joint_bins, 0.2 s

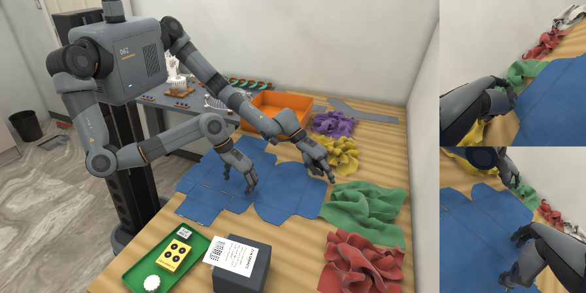R joints 17 18 -39 105 5 -84 43, 530 -68 39, -14 -2 -99, 99 6 -14, 70, tips 17 6 123, 28 96 124, 6 89 125, -16 89 121. L joints 38 15 -35 59 13 -33 26, 754 97 21, 27 -6 -96, -92 27 -28, 0, tips 35 -77 95, 30 -110 121, 6 -40 65, -13 -38 59. Torso joints 682. Base. Camera 827 -690 639, -42 72 -55, 88 48 -4

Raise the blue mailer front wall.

137 126 131 119 132 130 125 255 128 119 127 129 132 128 128 137 128 128 134 128 127 151 116 148 183 128 87 0 128 128 128 128 128 128 128 128 128 128 128 128 128 128 128 128
